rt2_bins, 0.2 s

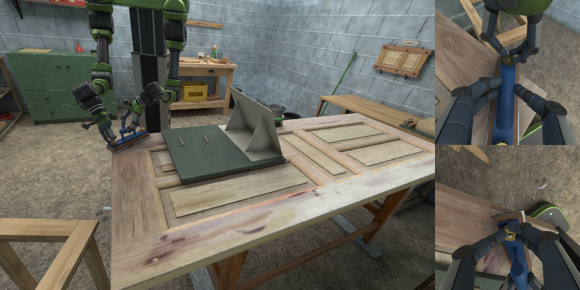R 659 28 857, -13 11 -99, -62 -78 0, 7, tips 0 -10 141, 12 8 143, -12 20 145. L 580 69 888, 56 -30 -77, -50 -87 -2, 19, tips 0 18 144, 12 -17 145, -12 -20 146. Base. Camera 1484 501 1373, -86 3 -51, -2 99 10

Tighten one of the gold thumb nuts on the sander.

0 128 128 128 128 126 136 208 128 110 134 128 143 132 128 143 132 128 128 128 128 128 128 248 128 128 128 128 128 128 128 128 128 128 128 128
